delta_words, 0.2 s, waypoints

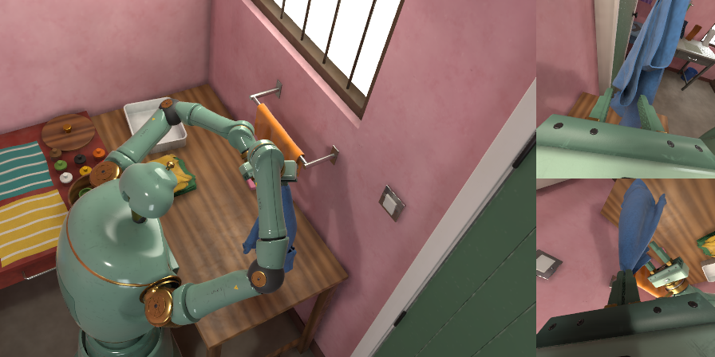R 175 1122 911, 34 86 37, -94 31 15, 2. L 166 1278 990, 54 45 -71, -80 1 -60, 44. Base. Camera 1672, 9 77 63, 99 -12 0

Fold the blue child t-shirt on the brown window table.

R left 1 up 1 away 1 tipaway 0 close 2 L right 3 down 3 near 4 tipaway 0 B500500499
